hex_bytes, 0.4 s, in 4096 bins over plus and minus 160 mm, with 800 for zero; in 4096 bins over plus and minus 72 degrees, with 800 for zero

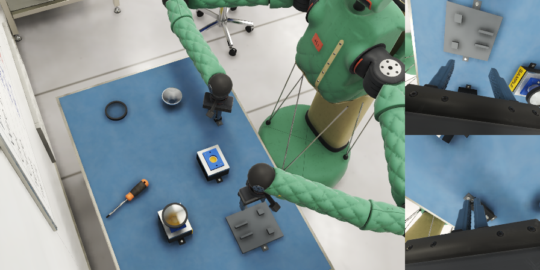R 139 1680 1057, 1 100 0, -98 1 18, 8. L 252 1594 652, 0 100 0, -91 0 -41, 67. Base. Camera 1766, 4 87 50, 100 -5 0

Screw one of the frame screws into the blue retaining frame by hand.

C327F46E97F78057B1F1A7FE802801800800800634800800800
